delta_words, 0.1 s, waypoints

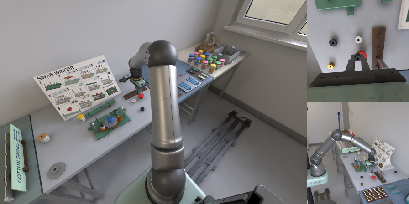R -106 592 648, 0 100 1, -63 -1 77, 17. Base. Camera 675, 0 73 68, 100 0 0

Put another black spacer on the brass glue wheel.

R left 27 up 18 near 44 tipaway 0 close 6 B500500500
